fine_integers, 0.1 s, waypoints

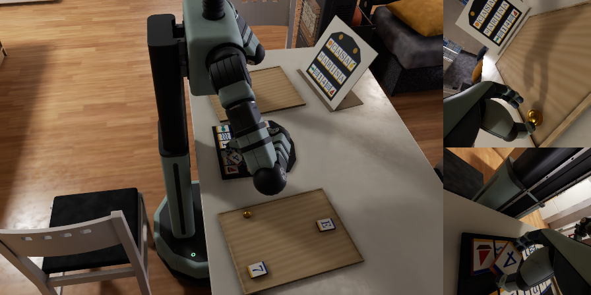R 118 -108 57, 1 9 -100, -67 74 6, 51, tips 13 6 105, 20 70 105, 6 70 105, -8 36 47. L 91 414 47, 0 1 -100, -99 -15 0, 35, tips 13 -16 104, 20 -63 105, 5 -64 106, -8 -34 56. Base. Camera -74 -1090 1170, 9 68 -73, 99 -13 0
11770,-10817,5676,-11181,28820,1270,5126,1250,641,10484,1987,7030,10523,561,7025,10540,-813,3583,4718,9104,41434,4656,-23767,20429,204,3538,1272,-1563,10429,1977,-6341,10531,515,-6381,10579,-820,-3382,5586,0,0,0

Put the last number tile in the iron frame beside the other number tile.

9994,-5145,5450,-20596,23379,1741,3746,1362,1999,10440,1943,6429,10483,540,6212,10423,-808,3509,4791,9069,41457,4663,-23767,20429,196,3556,1278,-1554,10427,1975,-6406,10507,516,-6287,10434,-818,-3382,5596,1,22,3
